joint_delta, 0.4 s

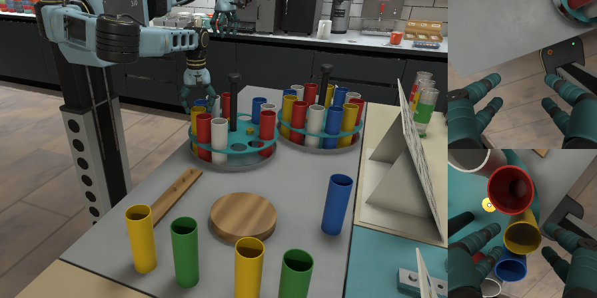R joints 88 23 -99 110 -96 81 55, 376 -17 163, 1 0 -100, -84 -54 -1, 54, tips 18 -35 131, 19 35 131, -19 35 131, -19 -35 131. L joints 88 99 -65 131 -75 106 -76, 311 369 331, 0 0 -100, -35 -93 0, 55, tips 19 36 131, 19 -35 131, -19 -35 131, -19 35 131. Torso joints 758. Base. Camera 853 -936 593, -33 80 -50, 92 39 0

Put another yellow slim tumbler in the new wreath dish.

R546670535571556543352501i500501500m500500500r500500500 L499500499502499498501499t500500500i500500500m500500500r500500501 T501 B500500500
